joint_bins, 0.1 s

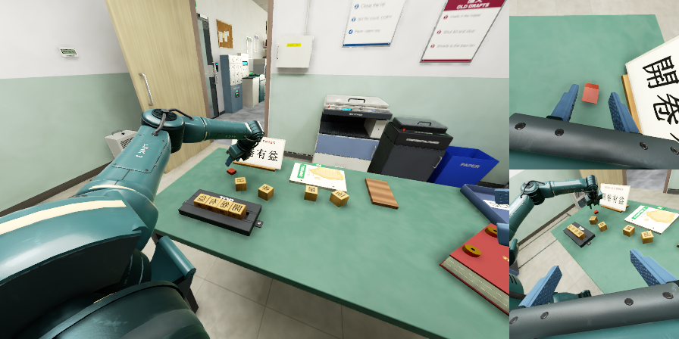R joints 56 35 -17 119 -79 86 -3, 399 -83 293, 14 88 -46, 97 -21 -11, 110. L joints 104 52 -122 66 -110 83 106, 541 560 68, 0 60 -80, 100 0 0, 49. Torso joints 352. Base. Camera 97 58 442, 65 55 -53, 65 -76 0

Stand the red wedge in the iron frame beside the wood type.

128 128 128 128 128 128 128 255 122 127 126 126 128 122 132 114 128 128 128 128
